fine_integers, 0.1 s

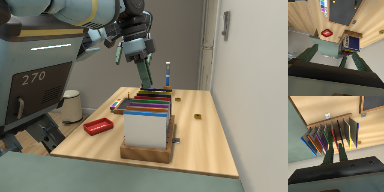R 543 -28 171, 24 6 -97, -20 98 1, 17. L 407 152 194, 15 -70 -70, 98 21 0, 110. Base. Camera 755 -526 320, -39 86 -33, 91 40 -2
54325,-2848,17069,-2941,28765,567,1667,40657,15203,19364,15416,19036,-6445,11000,0,0,0

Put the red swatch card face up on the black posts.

54323,-2849,15768,-2932,28750,578,1667,40635,15198,19366,15414,19035,-6449,11000,0,-2,0
